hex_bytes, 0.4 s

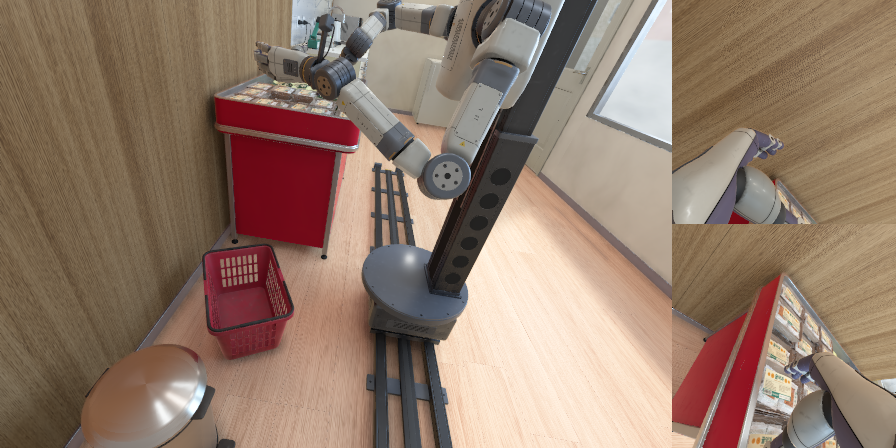R 15 242 1278, 16 94 29, -90 2 43, 96, tips 15 -12 123, 21 106 124, 4 106 125, -13 107 122, -28 104 102. L -130 76 905, -20 -14 97, 98 -10 19, 96, tips 15 12 123, 21 -106 124, 4 -106 125, -13 -107 122, -28 -104 102. Base. Camera 1124, 7 55 83, 99 -13 0

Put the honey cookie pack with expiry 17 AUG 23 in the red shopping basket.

7D681D7FF7EA7EF825000800800800800800800800800800800800800800800800800800800800800800000800800800800800800800800800800800800800800800800800800
